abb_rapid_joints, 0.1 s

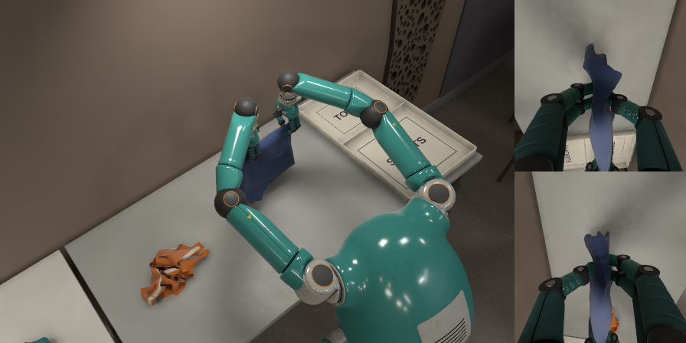R joints 133 38 -69 54 96 -107 -142, 617 -66 1081, 10 0 -100, -98 -16 -10, 5, tips 0 -12 143, 12 12 145, -12 10 144. L joints 133 48 -73 67 -79 104 50, 599 108 1078, 10 -1 -99, 99 1 10, 5, tips 0 11 142, 12 -11 144, -12 -10 144. Torso joints 384. Base. Camera -403 661 2367, 55 -32 -77, -57 -82 -7
T_ROB_R: MoveAbsJ [133.1,38.3,-69.4,54.4,95.7,-106.5,-141.8], vmax, fine, tool0;
T_ROB_R: g_MoveTo 5.4;
T_ROB_R: Set_thumb [0.0,-11.7,142.7];
T_ROB_R: Set_index [11.5,11.8,145.2];
T_ROB_R: Set_middle [-11.5,9.8,144.4];
T_ROB_L: MoveAbsJ [132.6,48.4,-72.5,66.8,-79.2,104.2,50.1], vmax, fine, tool0;
T_ROB_L: g_MoveTo 4.7;
T_ROB_L: Set_thumb [0.0,11.4,142.2];
T_ROB_L: Set_index [11.5,-10.7,144.3];
T_ROB_L: Set_middle [-11.5,-10.0,144.2];
Set_torso [383.8];
Set_base [0.0,0.0,0.0];

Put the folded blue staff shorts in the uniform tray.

T_ROB_R: MoveAbsJ [133.1,38.4,-69.4,54.5,95.7,-106.5,-141.8], vmax, fine, tool0;
T_ROB_R: g_MoveTo 0.0;
T_ROB_R: Set_thumb [0.0,8.9,131.8];
T_ROB_R: Set_index [11.5,-5.2,137.8];
T_ROB_R: Set_middle [-11.5,-4.5,137.4];
T_ROB_L: MoveAbsJ [132.6,48.4,-72.5,66.8,-79.2,104.3,50.1], vmax, fine, tool0;
T_ROB_L: g_MoveTo 0.0;
T_ROB_L: Set_thumb [0.0,-7.5,132.2];
T_ROB_L: Set_index [11.5,4.0,137.9];
T_ROB_L: Set_middle [-11.5,5.0,137.3];
Set_base [-2.8,-29.4,0.0];
